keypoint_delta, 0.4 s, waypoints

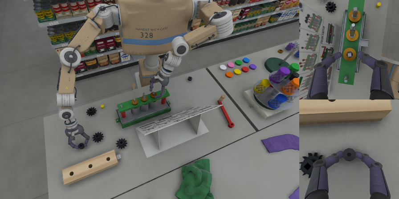R -364 925 271, 14 88 -46, -96 0 -29, 28, tips 0 -22 146, 0 22 146. L 51 756 534, -34 91 -22, -54 0 84, 40, tips 0 29 146, 0 -27 147. Base. Camera 944, 3 84 54, 100 -3 0

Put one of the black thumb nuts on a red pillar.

R500500500485500496513500504t500512496i500483494 L500500500510500485490500515t500490500i500510500 B500500500
